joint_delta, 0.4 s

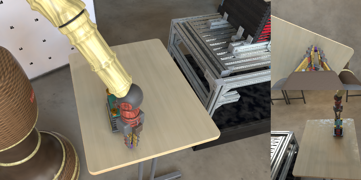R joints 27 40 34 75 0 30 33, 588 -282 746, 0 0 -100, -86 -50 0, 11. Torso joints 238. Camera 512 -713 1538, 14 66 -74, 98 -20 1

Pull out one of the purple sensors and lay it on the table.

R500501500499500501500519
